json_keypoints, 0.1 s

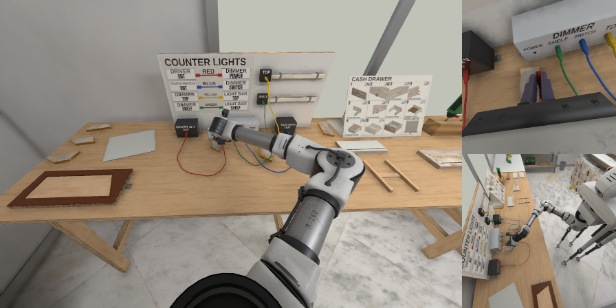R 910 -9 46, 72 -3 -69, -4 -100 -1, 10. Base. Head -4 41. Camera 254 -6 509, 75 -5 -66, -7 -100 0
{"arm": {"points": [823.1, -5.6, 129.0, 910.4, 6.1, 46.2, 909.1, -24.1, 46.0]}, "base": [0.0, 0.0, 0.000], "head": [-0.070, 0.715]}

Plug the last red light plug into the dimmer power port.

{"arm": {"points": [843.5, -7.3, 125.4, 930.2, 0.5, 42.2, 929.5, -19.5, 42.0]}}
